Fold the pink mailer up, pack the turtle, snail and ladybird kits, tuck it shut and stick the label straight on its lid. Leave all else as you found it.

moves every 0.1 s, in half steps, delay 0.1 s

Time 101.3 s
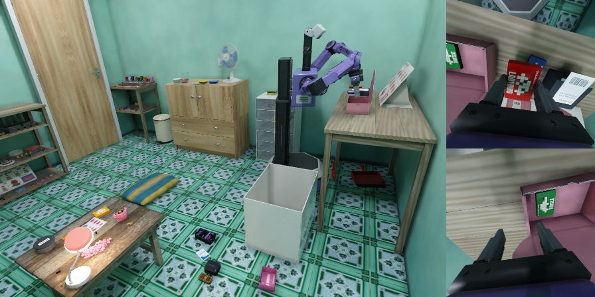C523 R712602650523597490544499590067e633576615 L745604723512599494545500589057e729536811

R508476362501482509500 L458508383e490500382
R524478357499480505500 L457508381e486506383
R528482364499480503500 L458510380e481514383
R521488399498486501500 L465518379e481524383
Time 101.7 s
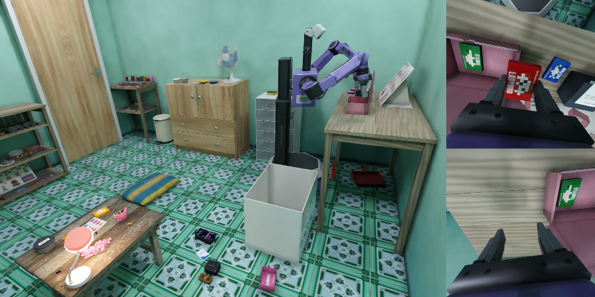C523 R713598628519598493535499594067e629582615 L738605705512599494545499590057e728536793

R512494442 L473524385e481532390
L484522419
L491512454
L497504483
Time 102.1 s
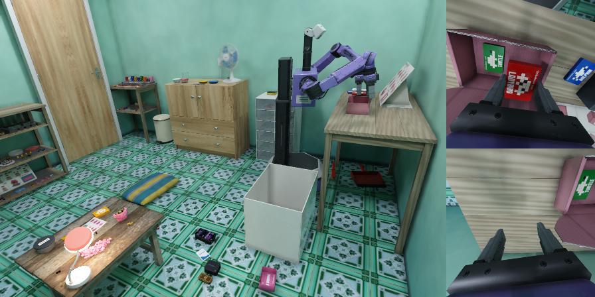C523 R715597618520598494530500595067e630581615 L734609688512599495545499590057e725540775

hold
hold
hold
L500538500
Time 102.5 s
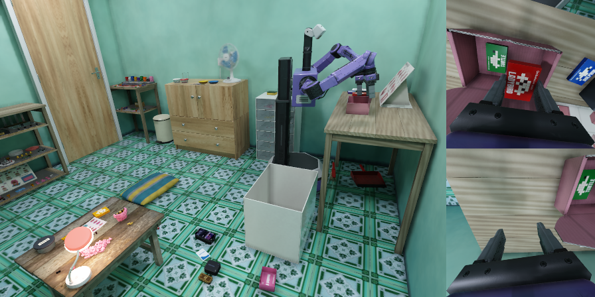C523 R715597618520598494530500595067e630581615 L734609687512599494545500589057e724540773

L500578500e515522486
L500610500e521534480
L501614497e522538478
L499598498
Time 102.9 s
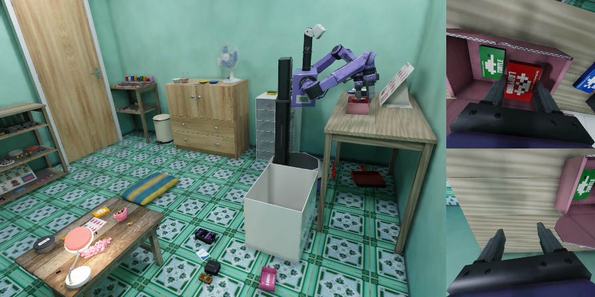C523 R715597618520598494530500595067e630581615 L734621687512599494545500589057e726543771

L498574501
L498546501
L500522500500500500510
L500508500
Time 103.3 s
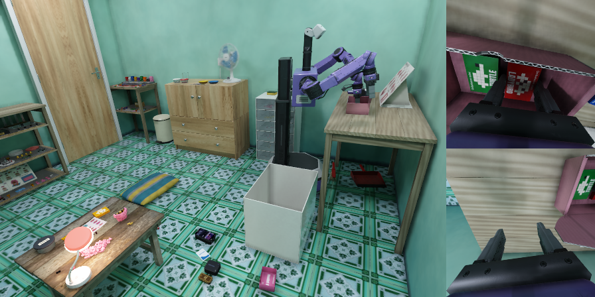C523 R715597618520598494530500595067e630581615 L734632686512599494545500589057e728548768

hold
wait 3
L500492500
L500456500
L500414500e489472521
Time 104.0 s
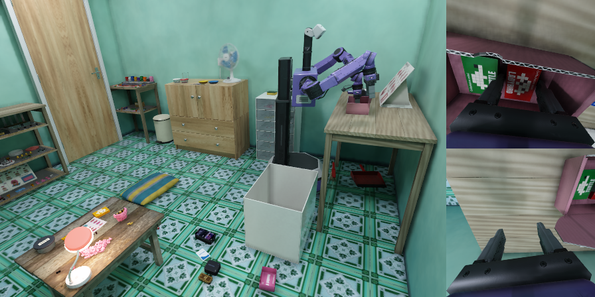C523 R715597618520598494530500595067e630581615 L734633686512599494545500589067e728548768

L501380502e484462528
L501370509e483460534
L512388539499498498500e491456555
L525416576499496498500e501456583
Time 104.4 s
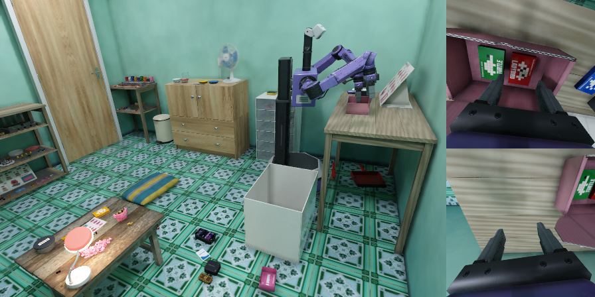C523 R715597618520598494530500595067e630581615 L734617687512599494545500589067e726543772

L534442608499494498500e509460609
L538458626499492498500e510466622
L540468632501492497500e506474627
L540470632501490497500e502480627
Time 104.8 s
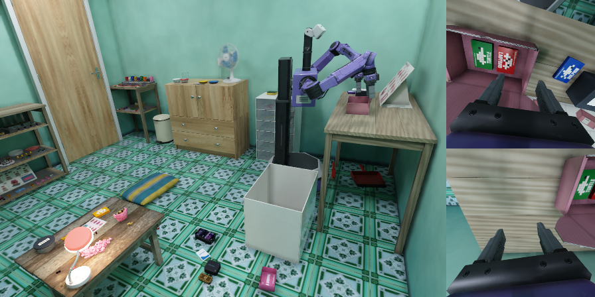C523 R715597618520598494530500595067e630581615 L738606698514599493543501590067e726536787

L540470632501492497500e497488628
L541470634501492497500e493496628
L541472634501492497500e488506628
L541472634501490497500e482514625
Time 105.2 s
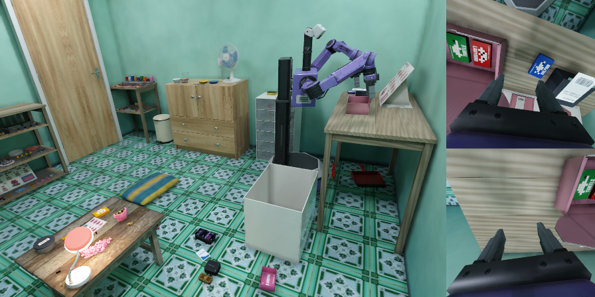C523 R715597618520598494530500595067e630581615 L745600721516598493538500592067e726533808

L540472632501490497500e476520624
L540470632501490497500e473528621
L540470632501492497500e469534616
L538474626501492497500e471540606
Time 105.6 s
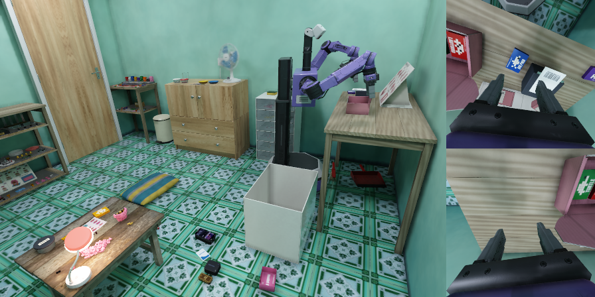C523 R715597618520598494530500595067e630581615 L751595742518598493533501594067e723536828

L528482593
hold
L508498521
L503500505
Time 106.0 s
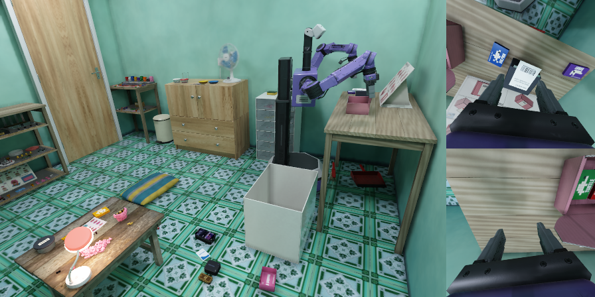C523 R715596618520598494530500595067e630581615 L756592759520598493530501595067e719542842

hold
hold
hold
hold
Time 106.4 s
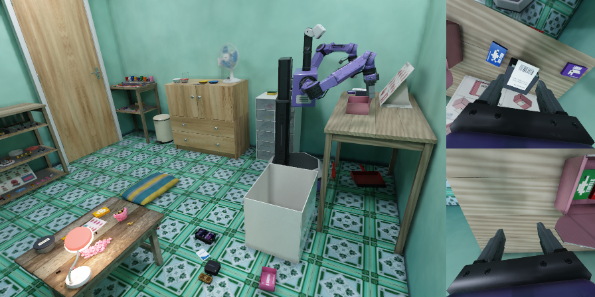C523 R715597618520598494530500595067e630581615 L757592759520598494530500595067e719542842

L501500502
hold
hold
hold
hold
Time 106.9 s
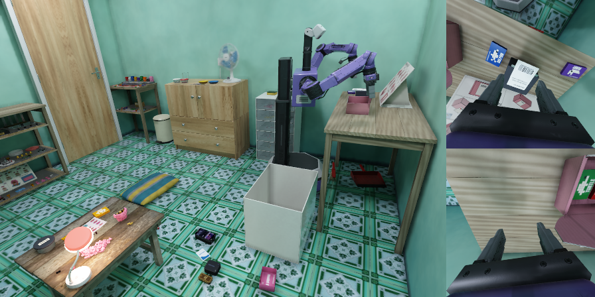C523 R715597618520598494530500595067e630581615 L757592759520598494530500595067e719542842

E498500
E485497
E459491
E426483
E394476
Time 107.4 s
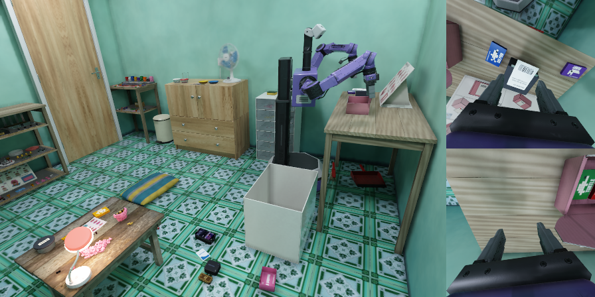C523 R715597618520598494530500595067e630581615 L757592760520598494530500595067e719542842

E368470
E351467
E346465
E352467
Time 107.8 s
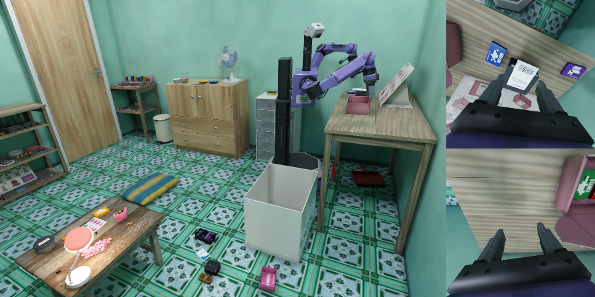C523 R715597618520598494530500595067e630581615 L757592759520598494530500595067e719542842

E370471
E397477
E432485
hold
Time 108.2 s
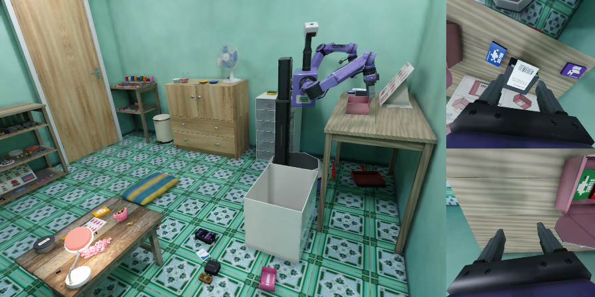C523 R715597618520598494530500595067e630581615 L757592759520598494530500595067e719542842

hold
hold
hold
hold
hold
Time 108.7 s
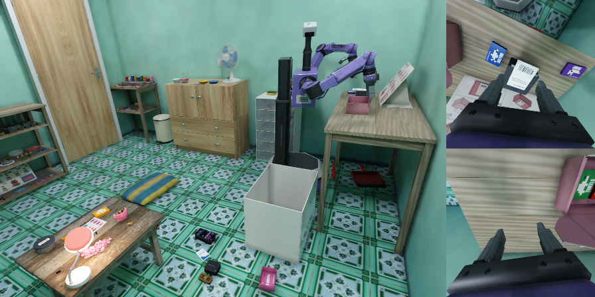C523 R715597618520598494530500595067e630581615 L757592759520598494530500595067e719542842

hold
B500500497
B498500488
B496500476
R498500499 L498500499 B494500464
B493500454
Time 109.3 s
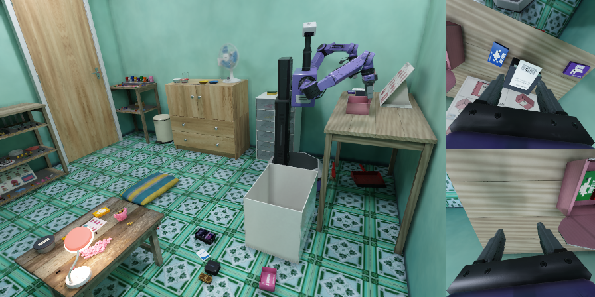C523 R710597616519598493533500594067e624581616 L757592756519598493533500594067e721542840

R498500499 L499500496 B491500445
R497500499 B489501436
B488501429
B488501425
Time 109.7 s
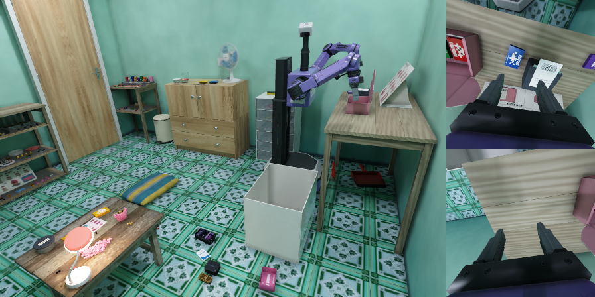C523 R685597609518598490548500588067e600582622 L753592740518598490547500588067e731542828

B488501423
R500500500 B487501420
B487501420
B487501422
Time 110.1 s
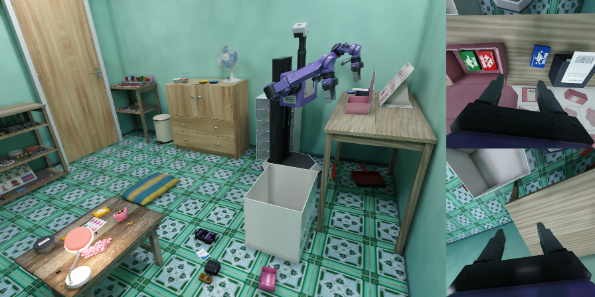C523 R646597606515598486566500575067e567582638 L742592717515598487566500575067e742542808

B488501426
B489501432
B490501439
B491501448
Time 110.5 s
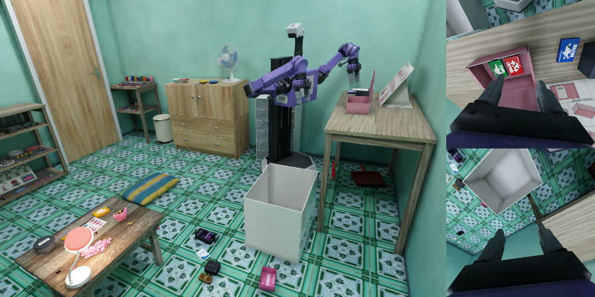C523 R609597611512598483581500558067e540582660 L728592699512598484581500558067e747542788

R502498501 B493500458
L502500501 B495500468
R504500501 B496500479
R506500499 B498500490
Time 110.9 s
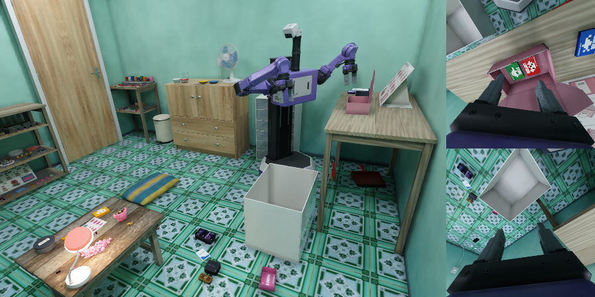C523 R588597618510598482588500547067e526582675 L717592690510598482588500547067e748542775

L502500504 B500500496
B501500494
B500500488
B500500482
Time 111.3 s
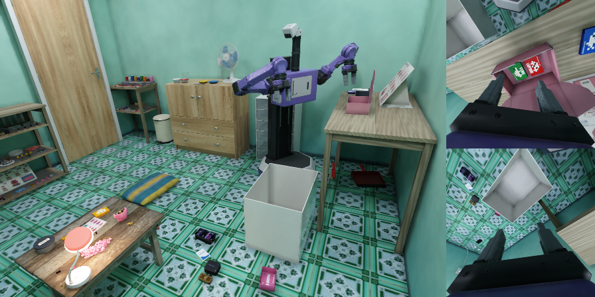C523 R585597619509598482589500545067e524581678 L716592688509598482589500545067e749542773

L497498501 B500500476
L498498499 B500500471
R500500500 L499500497 B500500466
B500500462
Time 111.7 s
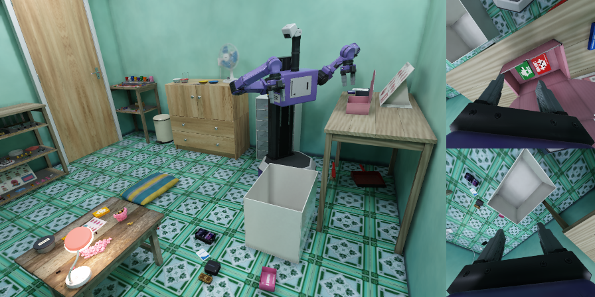C523 R576597623508598481592500539067e518581685 L711592683508598481592500539067e749542765

R497500501 B500500457
B500500452
B500500447
B500500443
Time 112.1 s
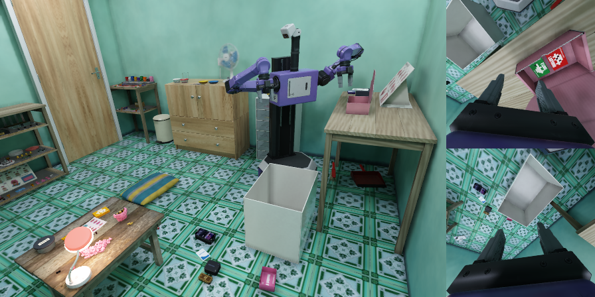C523 R559597631505598480596500527067e510582700 L700592673506598480596500527067e749542750

B500500439
B500500435
R500500502 L498500500 B500500432
B500500428
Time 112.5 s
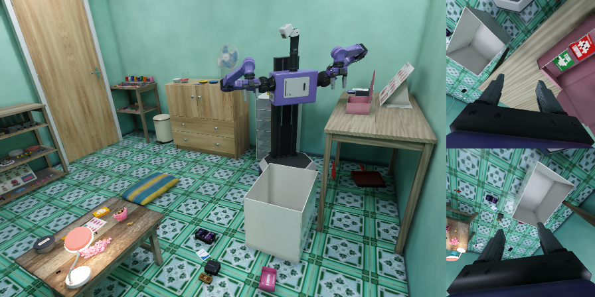C523 R540597643502598480599500512067e501582723 L686592664503598480599500512067e745542729

B500500425
B500500422
B500500420
B500500418
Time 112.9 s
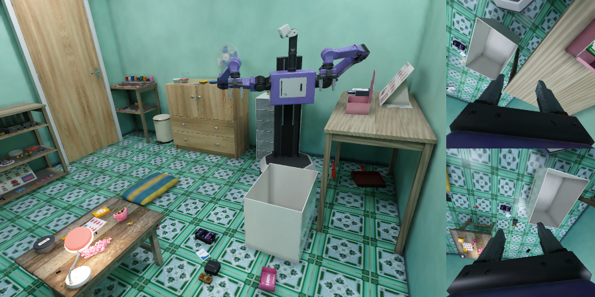C523 R516597666498598480600500491067e495582752 L663592654498598480600500491067e734541705

B500500416
B500500414
R499500502 B500500413
B500500412
